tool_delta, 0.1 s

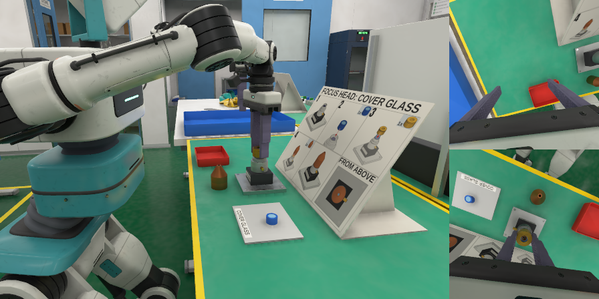R 95 237 759, 0 100 0, -36 0 93, 39. L 62 153 1076, 0 100 0, 0 0 -100, 128. Base. Camera 1139, 0 29 96, 100 1 0

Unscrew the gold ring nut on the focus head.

R501499500500500448486 L500500500 B500500500
